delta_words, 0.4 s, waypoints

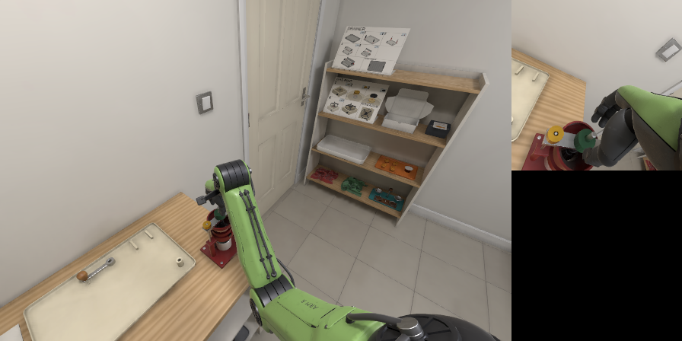R -118 496 464, 2 100 4, -53 -2 85, 43, tips 15 18 125, 24 76 125, 7 76 125, -10 40 65. Base. Camera 1581, 0 61 80, 100 0 0

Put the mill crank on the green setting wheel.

R left 1 up 20 near 1 tipaway 0 open 1t500500500i500500500m500500500r500500501 B500500500
